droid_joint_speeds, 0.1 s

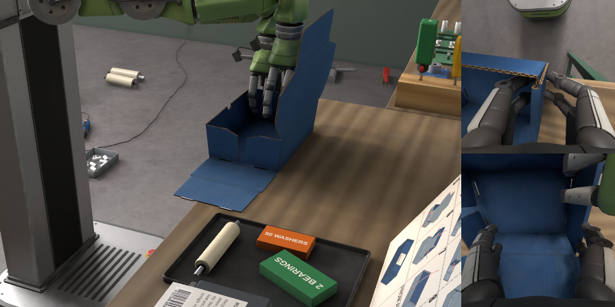R joints -28 19 60 19 38 -120 -18, 556 45 849, 2 -4 -100, 5 100 -4, 126, tips 18 -74 147, 18 77 145, -18 76 145, -18 -74 147. L joints -4 -22 71 51 54 -122 -43, 476 121 785, 1 -21 -98, 1 98 -21, 5, tips 18 19 144, 18 -2 144, -18 -4 144, -18 17 144. Torso joints 668. Base. Camera 933 -1233 1409, -33 82 -46, 93 38 1

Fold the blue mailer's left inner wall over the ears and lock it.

[0.04, -0.03, -0.07, 0.04, -0.05, 0.10, -0.09, 0.03, 0.000, 0.000, 0.000, 0.000, 0.000, 0.000, 0.000, 0.000, 0.000, 0.000, 0.000, 0.000, 0.00, 0.02, -0.01, -0.02, 0.00, 0.00, 0.00, 1.00, 0.009, 0.003, 0.000, 0.000, 0.000, 0.000, 0.000, 0.000, 0.000, 0.000, 0.000, 0.000, 0.000, 0.000, 0.000, 0.00]
